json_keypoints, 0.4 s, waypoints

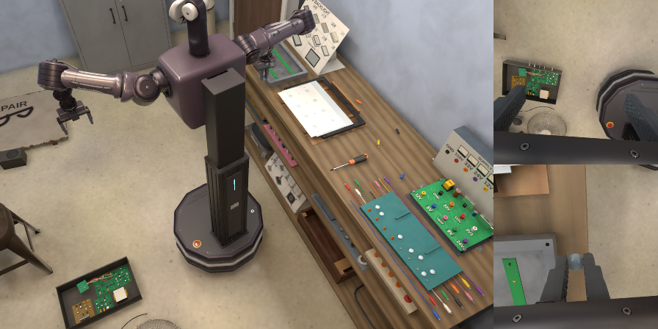R 311 -517 831, 0 0 -100, 15 99 0, 17. L 439 456 897, 0 0 -100, 0 -100 0, 110. Base. Camera -1020 566 2223, 50 -37 -78, -57 -82 2
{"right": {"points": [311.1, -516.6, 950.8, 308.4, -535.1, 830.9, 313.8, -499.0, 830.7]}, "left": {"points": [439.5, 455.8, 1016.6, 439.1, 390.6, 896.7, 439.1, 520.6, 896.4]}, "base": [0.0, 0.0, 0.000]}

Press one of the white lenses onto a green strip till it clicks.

{"right": {"points": [333.4, -586.8, 946.5, 328.0, -599.8, 826.5, 338.5, -574.2, 826.4]}, "left": {"points": [439.3, 455.2, 1017.0, 438.9, 390.2, 897.0, 438.9, 520.2, 897.0]}, "base": [-0.2, -0.1, 0.000]}
